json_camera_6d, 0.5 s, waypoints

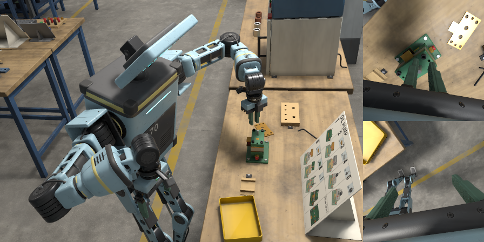R -78 246 1168, 11 80 59, -52 55 -65, 110. L 330 0 1708, 10 80 59, 87 -36 33, 20. Base. Camera 1196, -11 -80 -59
{"right": {"position": [-0.078, 0.246, 1.168], "rotation": [0.846, 0.237, -0.478, -0.522, 0.553, -0.649], "gripper": 0.110}, "left": {"position": [0.330, 0.000, 1.708], "rotation": [-0.475, -0.480, 0.737, 0.874, -0.357, 0.331], "gripper": 0.020}, "base": [0.000, 0.000, 0.000]}

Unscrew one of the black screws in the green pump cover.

{"right": {"position": [-0.078, 0.246, 1.168], "rotation": [0.846, 0.237, -0.478, -0.522, 0.553, -0.649], "gripper": 0.110}, "left": {"position": [0.335, 0.035, 1.733], "rotation": [-0.474, -0.474, 0.742, 0.872, -0.368, 0.322], "gripper": 0.020}, "base": [0.000, 0.000, 0.000]}
